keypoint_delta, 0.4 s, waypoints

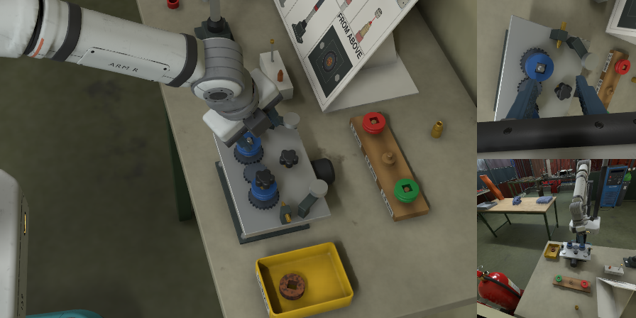R 32 936 743, 27 92 27, 74 -38 56, 50. Camera 1072, 0 81 59, 100 0 0

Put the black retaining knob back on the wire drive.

R530492508506500450449522501
